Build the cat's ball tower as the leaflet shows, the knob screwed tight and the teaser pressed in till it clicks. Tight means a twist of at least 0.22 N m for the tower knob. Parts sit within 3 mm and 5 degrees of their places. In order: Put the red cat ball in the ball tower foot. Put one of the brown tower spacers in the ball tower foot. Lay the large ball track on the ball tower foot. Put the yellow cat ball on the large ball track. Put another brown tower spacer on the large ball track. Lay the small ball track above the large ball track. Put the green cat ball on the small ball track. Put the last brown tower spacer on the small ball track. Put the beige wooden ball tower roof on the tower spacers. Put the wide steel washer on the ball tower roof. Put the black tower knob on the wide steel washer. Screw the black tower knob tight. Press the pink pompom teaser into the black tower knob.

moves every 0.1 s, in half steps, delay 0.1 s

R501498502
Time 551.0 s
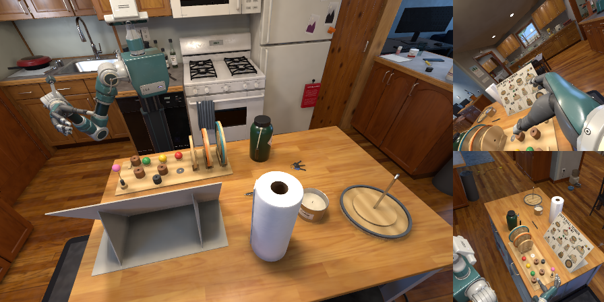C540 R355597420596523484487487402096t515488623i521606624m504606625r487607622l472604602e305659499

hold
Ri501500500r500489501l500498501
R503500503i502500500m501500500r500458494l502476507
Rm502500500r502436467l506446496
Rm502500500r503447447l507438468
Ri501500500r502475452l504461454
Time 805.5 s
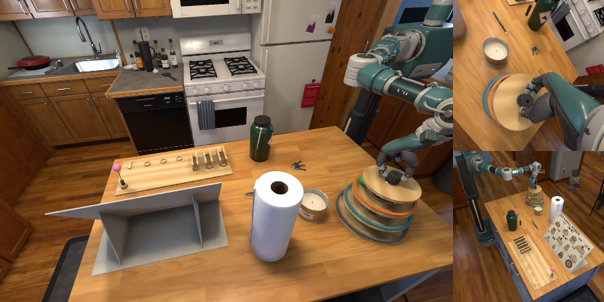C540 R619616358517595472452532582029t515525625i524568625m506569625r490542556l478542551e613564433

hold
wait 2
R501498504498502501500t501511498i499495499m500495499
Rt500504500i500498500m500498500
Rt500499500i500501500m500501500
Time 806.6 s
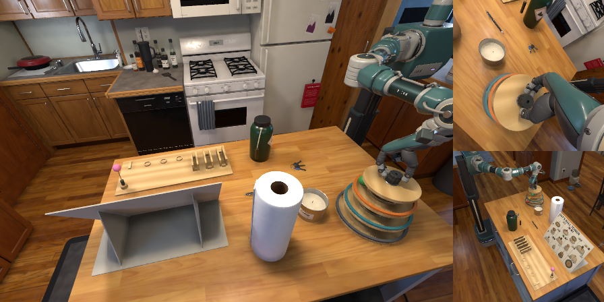C540 R618616358516595472453532582036t515521625i524571625m506572625r489543556l478542551e613564433

R498494501498418499500l501498505
R499494498498394499500m500501500r500499507l501499504
R499496496498380501500
R501496496499378502500r500499504l501499503e475494528
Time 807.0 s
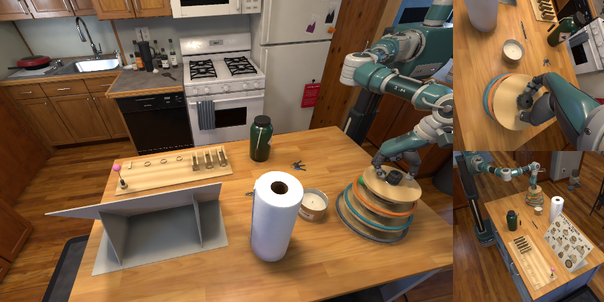C540 R618615358529594483419533549044t515517624i524576625m506576625r490541561l478540555e610564436

R503498495498378501500r500500502l501499503
R505496496498378501500r500500502
R506498498498378501500t500501500l500500502
R508498498498378501500e482500524
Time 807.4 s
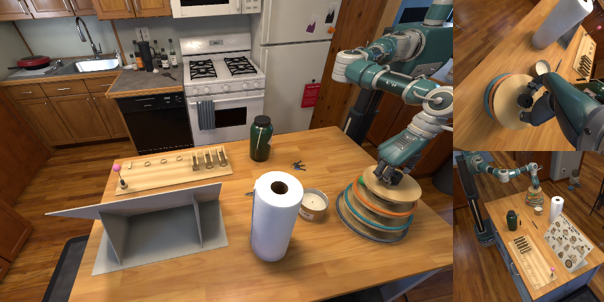C540 R618615357531594511410533470045t515517624i524576625m506576625r490541565l479539558e605563442

R508498498498378501500e486500518
R510496499498378499500e490500509
R509498502498378499500e495502504
R509496502498378499500
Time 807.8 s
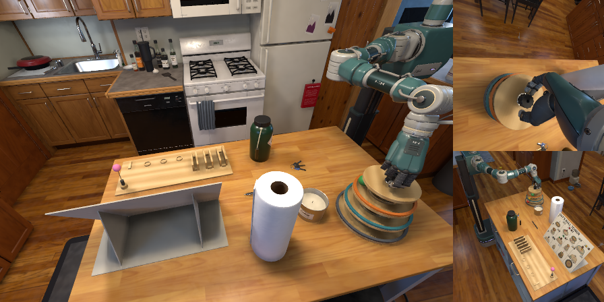C540 R619615357512594531464533413044t515517624i524576625m506576625r490541566l479539559e602563446

R509498504498376501500
R510498506498376501500
R508498508498378501500
R507498509498378499500
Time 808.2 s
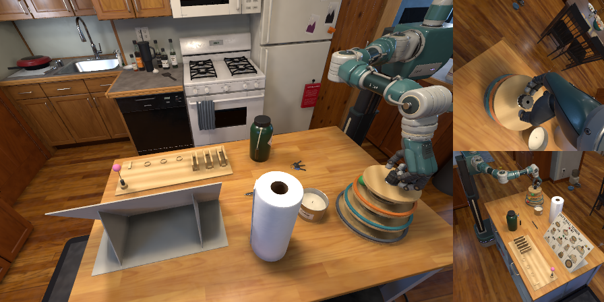C540 R619615357484594530544533416044t516518624i524576625m506576625r490541566l479539559e604564444

R505500511498376499500e529504463
R503500512498376501500e532496460
R503498510498378501500
R503498510498378501500
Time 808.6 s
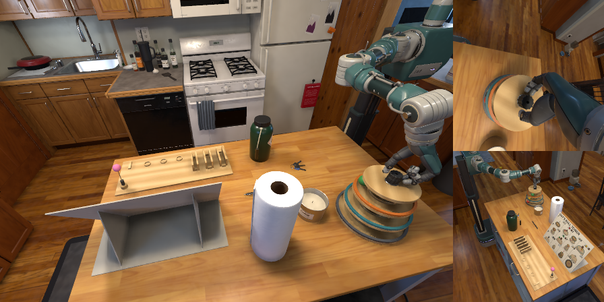C540 R619615358467594504594533489044t516518624i524576625m506576625r490541566l479539559e610565436

R501500510498376501500
R497500511498376501500
R494502510501378502500e526494474
R496502509501382502500e518490482
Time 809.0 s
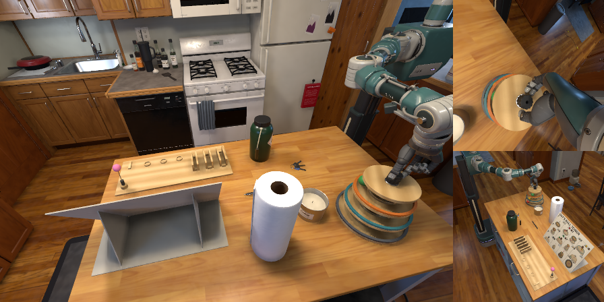C540 R619615358474594480576533556044t516518624i524576625m506576625r490541566l479539559e614565432

R498502507500402500500
R497502505500428500500
R499500502500462500500
hold
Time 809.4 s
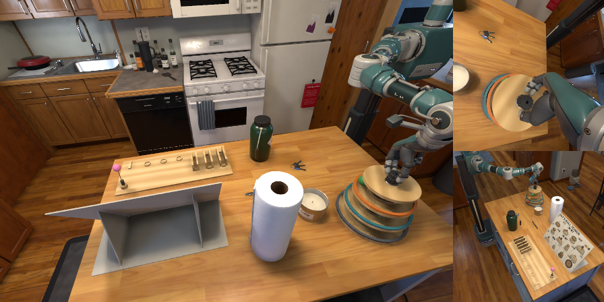C540 R619616358493595468522532592044t516518624i524576625m506576625r490541566l479539559e616564430

R503498503
hold
Rt499502500i500497500m500497500
Rt499505500i500495500m500495500
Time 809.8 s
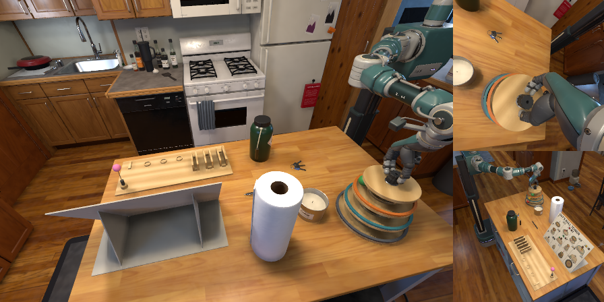C540 R619616358495595468517532593044t515518624i524576625m506576625r490541566l479539559e616564430

Ri500495500
Rt500504500i500495500m501495500
Rt500499500i500495500m501495500
Ri500495500m500495500
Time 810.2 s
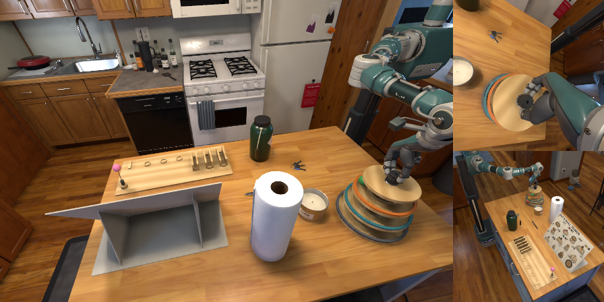C540 R619616358495595468517532593033t515521624i524569626m507569625r490541566l479539559e616564430

Ri500497500m500495500
Rt501503500m500499499
R502498501498502501500t501509499i499496499m500497498r500500498l500501499
R502498501500522500500t501514497i499494498m500495497r500500497l501500497
R505498503500548500500t501514498i499493498m499493498
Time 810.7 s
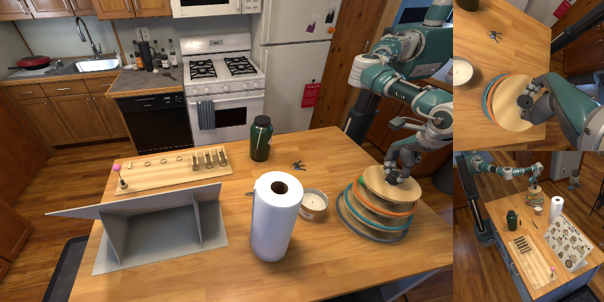C540 R619616358495595468518532593032t515521624i524568626m507568625r490541566l479539559e616564430

R507498502500580500500t501508499i499495499m500495499r500500497l501501497
R508498500500604500500t502507499r500500497l501501498e496500501
R508498498500618500500l500501498
R508498498501622502500t502509498r500500497l500500498
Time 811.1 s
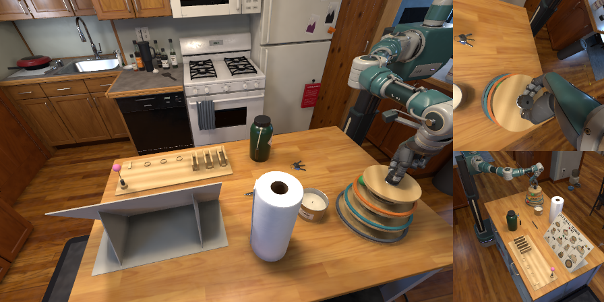C540 R619616358480595475560532573030t514522624i524567626m507568625r490541562l479540555e615565431

R505498496500620500500t502510498i499494498m499493498l500500498
R503496497500620500500t502512497i499494498r500501497l500501498
R501496498500620500500t502513497i499493498m499493497r500501497l500501498
R499496498500620500500e469494531
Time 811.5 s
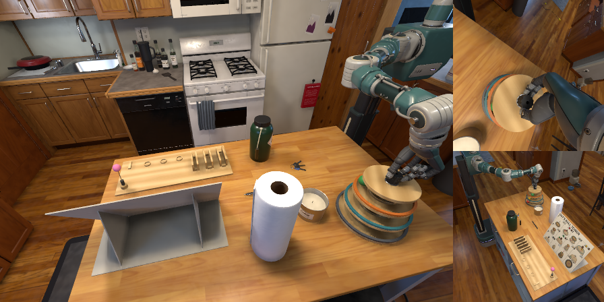C540 R620616358467595499594533503030t515523624i523567625m506568625r490541559l479540553e611566435

R499496498500620500500r500501498l500501499
R498496499501622502500l500501499
R498496501501622502500
R496496501501620502500
